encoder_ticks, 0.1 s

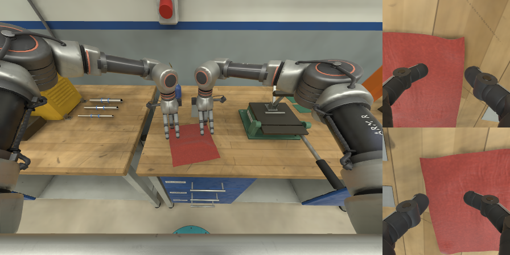R joints 97 17 -104 73 -80 81 47, 595 -58 67, 0 0 -100, -99 -14 0, 37, tips 0 -28 145, 23 101 131, 0 27 146, -23 102 130. L joints 110 20 -124 82 -66 68 60, 574 96 66, -1 0 -100, 99 13 -1, 39, tips 0 29 145, 23 -103 129, 0 -28 146, -23 -103 129. Torso joints 674. Base. Head 0 48. Camera 129 0 522, 67 0 -74, 0 -100 0
3151,2246,866,2883,1137,2968,2577,37,0,-28,145,23,101,131,0,27,146,-23,102,130,3295,2271,636,2985,1297,2817,2728,39,0,29,145,23,-103,129,0,-28,146,-23,-103,129,674,0,0,2048,2048,2595

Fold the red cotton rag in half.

3145,2233,867,2850,1133,2965,2558,39,0,-29,145,23,104,128,0,28,147,-23,103,129,3286,2264,637,2954,1296,2819,2710,40,0,30,145,23,-102,129,0,-27,146,-23,-102,129,674,0,0,2048,2047,2595
